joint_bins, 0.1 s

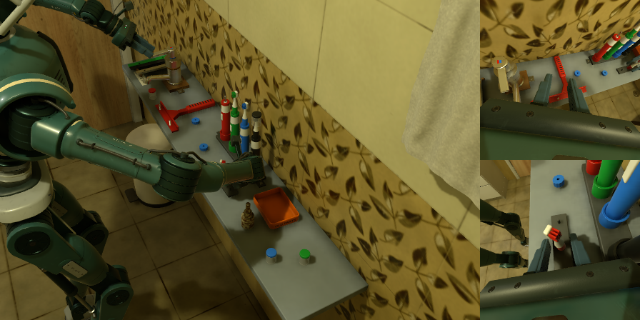R joints 72 45 -108 70 -35 52 -101, 494 -189 29, -4 72 -69, 100 5 0, 36. L joints 91 85 -103 129 -121 35 31, 460 264 225, 67 -36 -64, -47 -88 0, 29. Torso joints 457. Camera 48 -1097 1003, 36 65 -67, 88 -48 0

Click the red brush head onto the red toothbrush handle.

128 128 128 128 128 128 128 0 128 128 128 128 128 128 128 67 128
